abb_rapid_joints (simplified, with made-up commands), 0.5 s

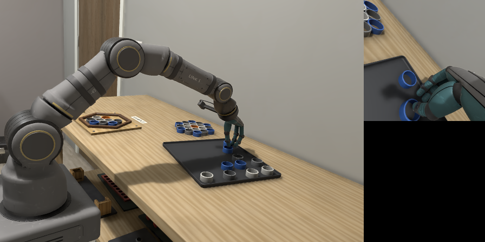R joints 3 40 -3 72 10 32 -12, 659 -31 32, 0 0 -100, 100 1 0, 11, tips 12 27 104, 18 51 105, 3 51 105. Torso joints 445. Base. Camera -71 -665 374, 60 75 -28, 79 -60 10
MoveAbsJ [3.3,40.2,-3.0,71.6,9.9,31.9,-12.3], v10, fine, tool0;
g_MoveTo 11.1;
Set_thumb [12.3,27.3,104.2];
Set_index [18.1,51.2,104.9];
Set_middle [3.4,50.9,105.0];
Set_torso [444.5];
Set_base [0.0,0.0,0.0];

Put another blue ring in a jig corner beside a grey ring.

MoveAbsJ [3.4,40.9,-2.7,72.4,10.0,30.3,-12.5], v30, fine, tool0;
g_MoveTo 0.0;
Set_thumb [12.4,34.1,104.2];
Set_index [18.2,44.5,105.1];
Set_middle [3.3,42.2,105.2];
Set_base [0.0,0.1,0.0];
